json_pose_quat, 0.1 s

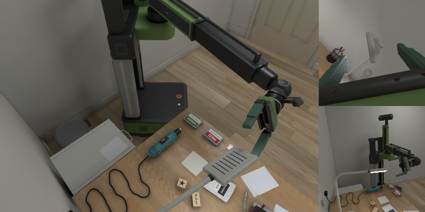R 375 -938 1162, -56 -83 0, -39 27 88, 110. Camera 130 -1296 1736, -5 64 -77, 100 5 -3
{"arm": {"position": [0.375, -0.938, 1.162], "rotation": [0.706, 0.605, -0.365, -0.039], "gripper": 0.110}}

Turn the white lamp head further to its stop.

{"arm": {"position": [0.371, -0.945, 1.162], "rotation": [0.707, 0.604, -0.367, -0.038], "gripper": 0.097}}
